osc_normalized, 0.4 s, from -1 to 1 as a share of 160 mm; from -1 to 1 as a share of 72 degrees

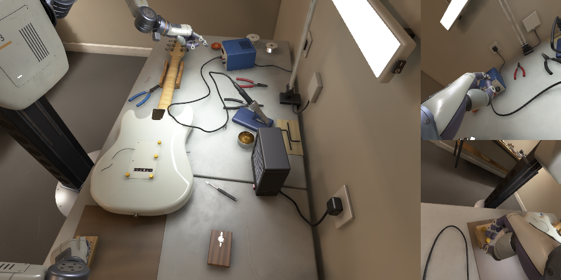R 438 -399 39, 1 0 -100, -87 50 0, 17, tips 15 30 125, 24 63 125, 6 63 125, -10 40 66, -21 39 59. L 430 464 138, 32 20 -93, -79 -48 -37, 0, tips 33 -78 94, 29 -110 121, 5 -40 64, -10 -37 59, -22 -37 54. Base. Camera 791 -405 716, -19 58 -79, 95 31 0

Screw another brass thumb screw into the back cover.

[0.004, -0.002, -0.015, 0.000, 0.000, 0.000, 0.65, 0.000, 0.000, 0.000, 0.000, 0.000, 0.000, 0.000, 0.000, 0.000, 0.000, 0.000, 0.000, 0.000, 0.000, 0.000, 0.000, 0.000, 0.000, 0.000, 0.000, 0.000, 1.00, 0.000, 0.000, 0.000, 0.000, 0.000, 0.000, 0.000, 0.000, 0.000, 0.000, 0.000, 0.000, 0.000, 0.000, 0.000, 0.000, 0.000, 0.000]
